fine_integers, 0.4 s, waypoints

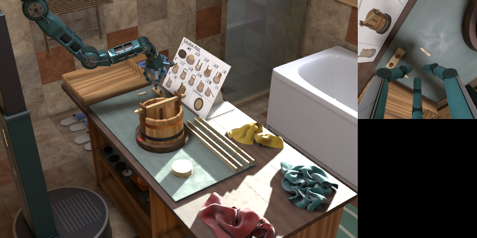R 589 -104 984, -3 4 -100, -99 -14 2, 27, tips 0 -22 153, 19 11 152, -19 11 152. Base. Camera -473 -1922 2184, 46 69 -56, 83 -56 -1
58938,-10429,98401,-23686,20507,715,2743,0,-2217,15269,1917,1107,15224,-1883,1087,15249,0,0,0

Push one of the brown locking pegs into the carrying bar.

64759,-6103,97142,-24671,19355,-4,2765,0,-2233,15276,1953,1112,15236,-1886,1089,15256,15,0,-4
